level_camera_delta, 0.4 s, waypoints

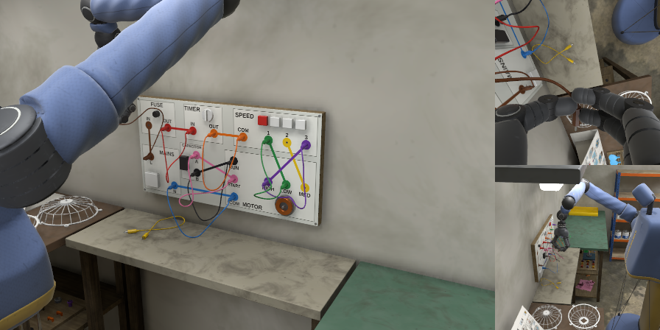R -414 331 1489, -7 99 10, -73 2 -68, 0, tips 0 -12 158, 15 2 159, -15 13 160. Base. Camera 1526, 0 29 96, 100 1 0

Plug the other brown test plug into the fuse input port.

R506501523503584513500t500523483i500483487m500479488 B500500500
